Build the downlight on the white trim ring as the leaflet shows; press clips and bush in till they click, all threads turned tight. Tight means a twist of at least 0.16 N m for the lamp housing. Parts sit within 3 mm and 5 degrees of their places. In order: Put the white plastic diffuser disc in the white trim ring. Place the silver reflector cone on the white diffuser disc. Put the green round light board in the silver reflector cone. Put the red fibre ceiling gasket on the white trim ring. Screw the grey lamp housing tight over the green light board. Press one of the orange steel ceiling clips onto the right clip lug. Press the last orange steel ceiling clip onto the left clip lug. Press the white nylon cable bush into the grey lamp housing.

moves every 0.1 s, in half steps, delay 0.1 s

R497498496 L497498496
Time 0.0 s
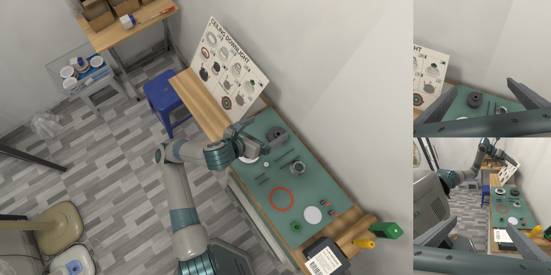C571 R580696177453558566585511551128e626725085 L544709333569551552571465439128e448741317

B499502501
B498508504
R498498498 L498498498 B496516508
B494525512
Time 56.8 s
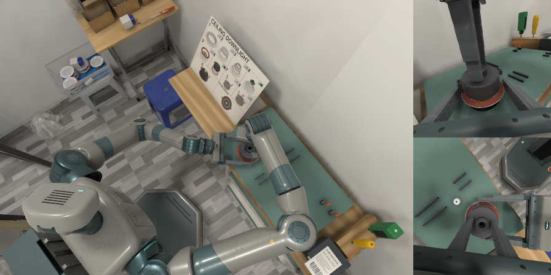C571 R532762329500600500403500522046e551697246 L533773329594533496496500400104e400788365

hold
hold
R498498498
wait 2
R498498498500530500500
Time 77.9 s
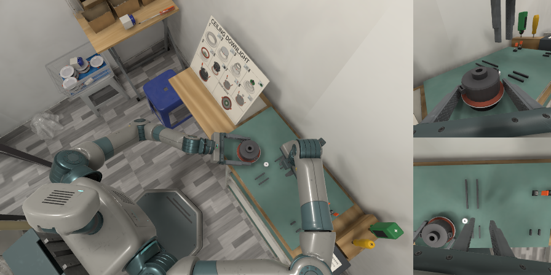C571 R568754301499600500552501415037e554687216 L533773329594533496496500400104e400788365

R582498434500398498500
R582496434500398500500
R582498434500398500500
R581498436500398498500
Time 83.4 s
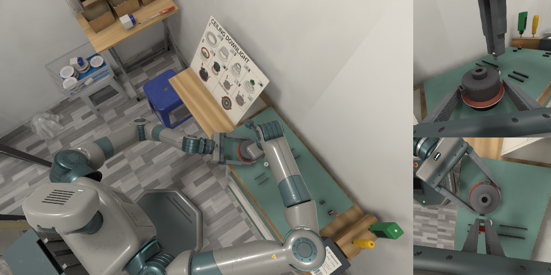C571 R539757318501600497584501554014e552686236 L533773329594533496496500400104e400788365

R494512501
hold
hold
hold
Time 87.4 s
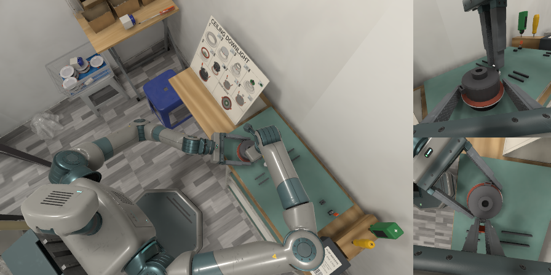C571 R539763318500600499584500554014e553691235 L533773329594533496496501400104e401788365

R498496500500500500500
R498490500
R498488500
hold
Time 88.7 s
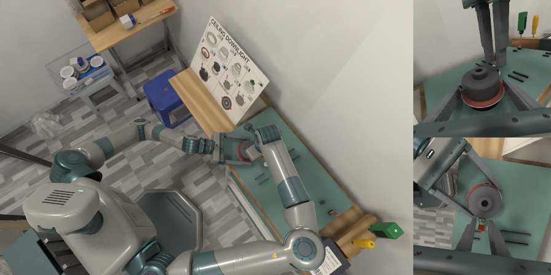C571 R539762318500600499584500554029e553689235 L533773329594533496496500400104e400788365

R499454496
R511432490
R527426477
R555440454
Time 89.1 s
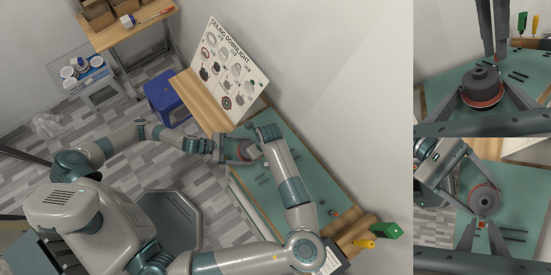C571 R540754317500600499584500554029e552685233 L533773329594533496496500400104e400788365

R582458434500500500503
R600478419e509506421
R607490413e507508422
R609496413500500500500
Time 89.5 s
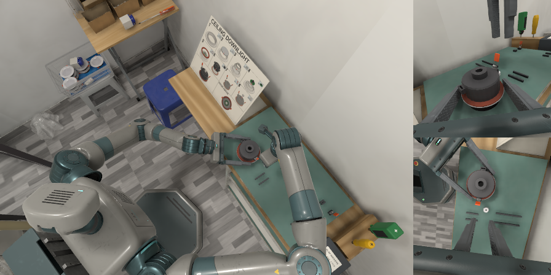C571 R557748305500600499584501554032e554685220 L533773329594533496496500400104e400788365

R608498415
R607498413
R608498415500500498503
R608498415
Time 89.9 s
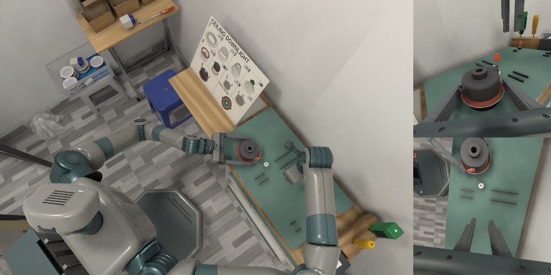C571 R576748290499600500584501554035e554688208 L533773329594533496496500400104e400788365

R607498413e500512462
R609498413e499508470
R608500415e498508476
R606512416e499514482
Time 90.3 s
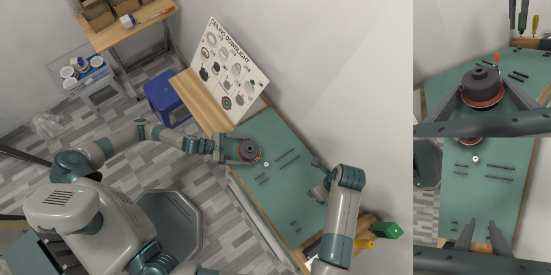C571 R595748276499600500584501554035e554690201 L533773329594533496496500400104e400788365

R600526421500500498500
R586550431
R565566449
R539566467
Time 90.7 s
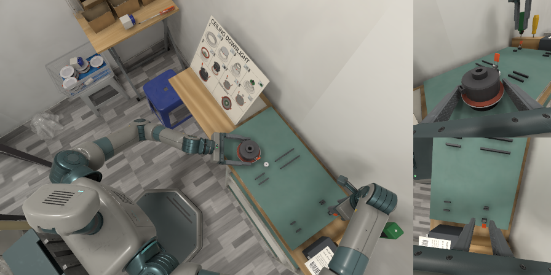C571 R609754264499600500584501554035e555694199 L533773329594533496496500400104e400788365

R518552485
R505530495
hold
hold
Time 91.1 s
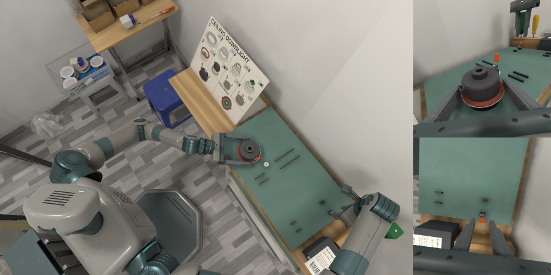C571 R613763261500600500584500554035e555698199 L533773329594533496496500400104e400788365

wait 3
R496496501
hold
hold
R494516501
R494536501
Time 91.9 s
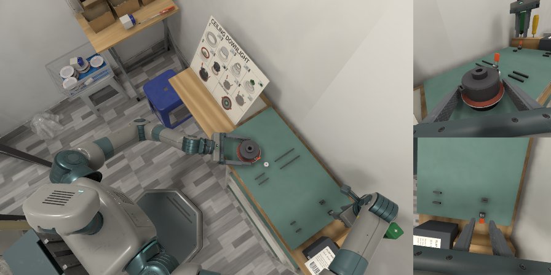C571 R613764262500600500584500554035e555698199 L533773329594533496496500400104e400788365

R496554501
R496560501
R496550501
R496536499
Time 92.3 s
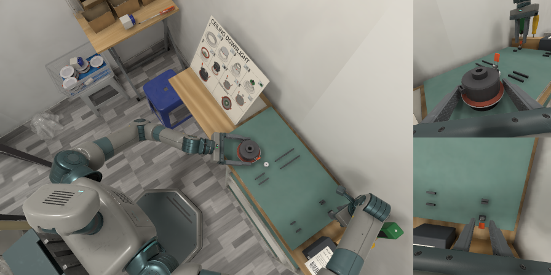C571 R613773262500600500584500554035e555702199 L533773329594533496496500400104e400788365

R498516498
hold
hold
R498496500502500500464
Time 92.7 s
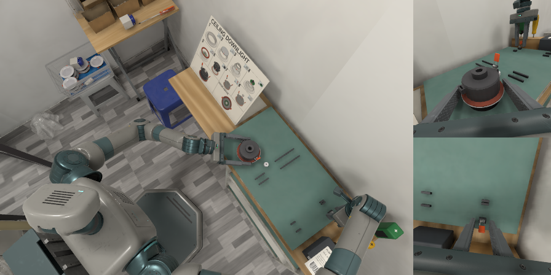C571 R613775262500600500584500554035e556703199 L533773329594533496496500400104e400788365

hold
hold
hold
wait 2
R496476499
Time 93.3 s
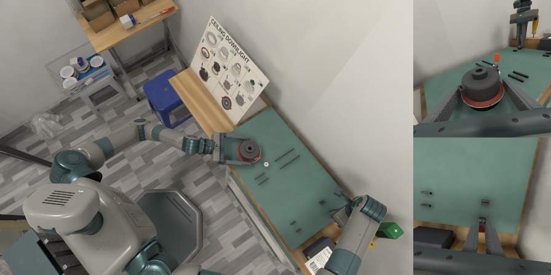C571 R613775262500600501584500554014e555703198 L533773329594533496496500400104e400788365

R494450501
R489412506e497462509
R480392515e499452518
R464388530498506500500
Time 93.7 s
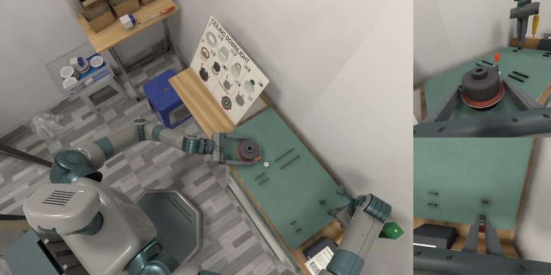C571 R611762263500600501584499554014e555698198 L533773329594533496496500400104e400788365

R450402541498516500500
R447428545498540500500
R448452543500562500500
R446472543500578500500
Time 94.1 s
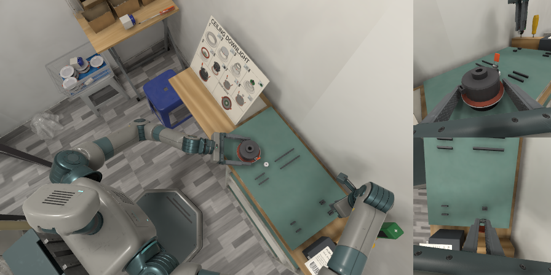C571 R603750271500600500595500531014e554692201 L533773329594533496496500400104e400788365

R441482548500582500500
R430488558500584500500e501484528
R422492568500584502500e500482535
R416496570500584502500
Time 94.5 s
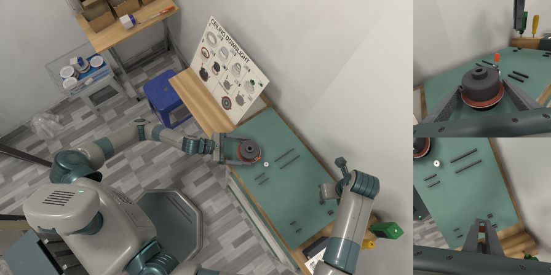C571 R593748279501600500599499488014e554689204 L533773329594533496496500400104e400788365

R415498573500584502500
R413498573500584500500
R413496573500586500500
R413496573500586500500
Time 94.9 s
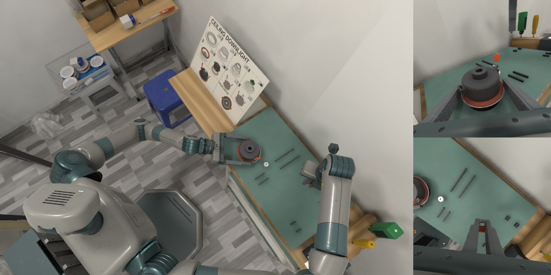C571 R577748293500600499577499437014e554686211 L533773329594533496496500400104e400788365

R415496573500586500500
R415498573500584502500e494476562
R415498573500584502500
R413498573500584502500
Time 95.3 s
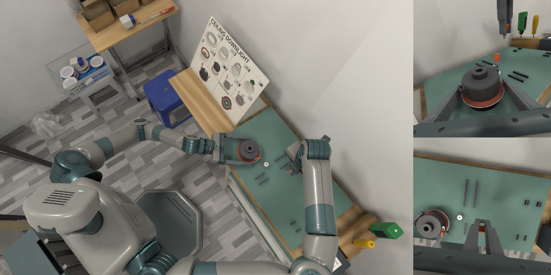C571 R565748304499600499543500410014e553682220 L533773329594533496496500400104e400788365

R415498573500584500500
R415498573500584500500
R415498573500584500500
R415496573500586500500
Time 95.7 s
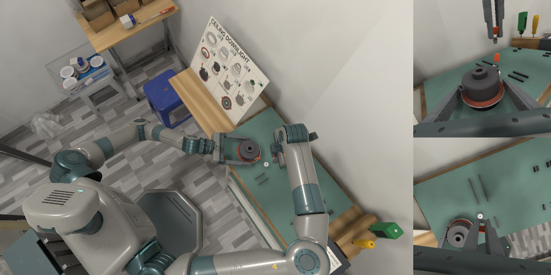C571 R549749318499600499488499401014e551679232 L533773329594533496496500400104e400788365

R415496573502586502500e474474575
R422498568502586502500
R429500560502584502500
R441502548500584500500
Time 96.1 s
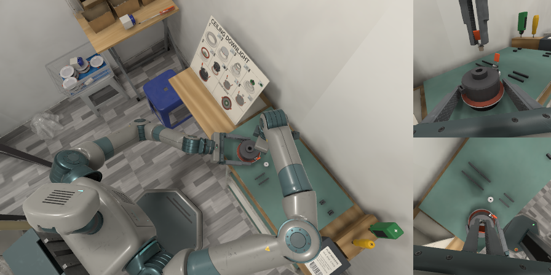C571 R538749329499600501447500415014e546674244 L533773329594532496496500400104e400788365

R448504543500580500500
R447514545500564500500
R441524550500542502500
R450532541
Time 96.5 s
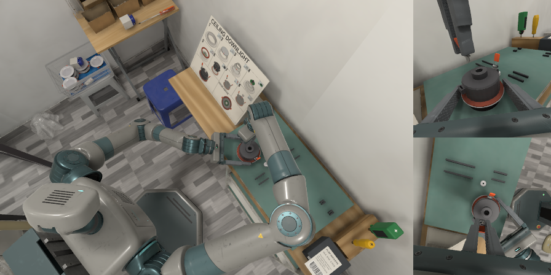C571 R527752338498600501417499444014e542672253 L533773329594533496496500400104e401788365

R466536528
R484532511502502500500
R492524503
R496514499
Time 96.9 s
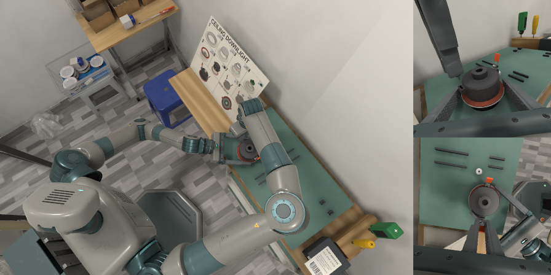C571 R524757341498600501416499446014e541674257 L533773329594533496496500400104e400788365

hold
R498500498
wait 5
R500498498
hold
hold
R498506498
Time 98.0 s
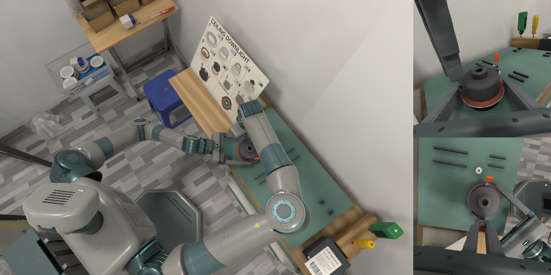C571 R525758340498600502416500446014e542675257 L533773329594533496496500400104e400788365

R498514498
R498516498
R498514500
R498510500
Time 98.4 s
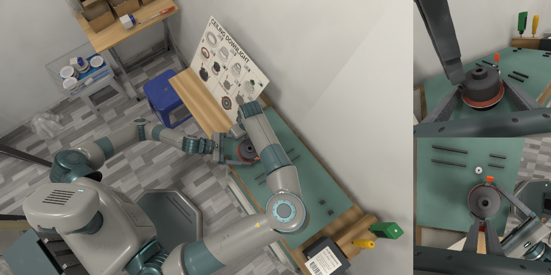C571 R525760340498600501416499446014e542676257 L533773329594533496496500400104e400788365

R498508498
R498504498
hold
hold
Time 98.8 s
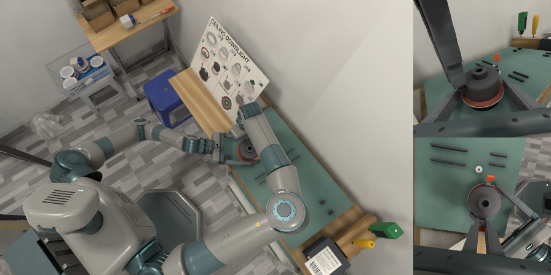C571 R525761340498600502416500446014e542677258 L533773329594533496496500400104e400788365

hold
R498504498
R498512498
R498516498
R498518498
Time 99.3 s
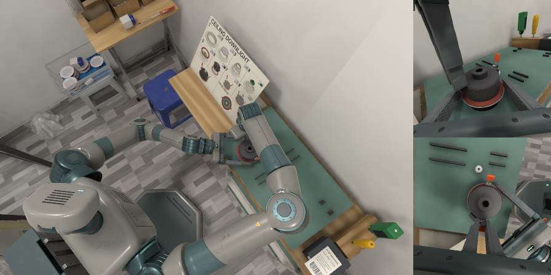C571 R525763340498600502416500446014e542677258 L533773329594533496496500400104e400788365

R498520498
R498524498
hold
hold
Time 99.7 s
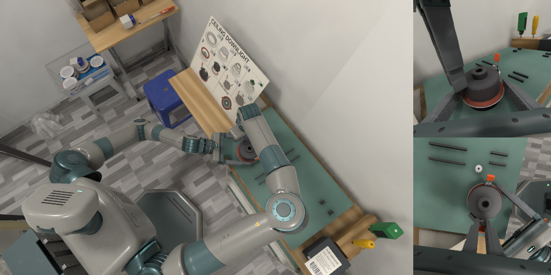C571 R524763341499600502416500446014e542678258 L533773329595532495496499400104e400788365

R500514498
R500504498
R500496498
R500490498
R500488498
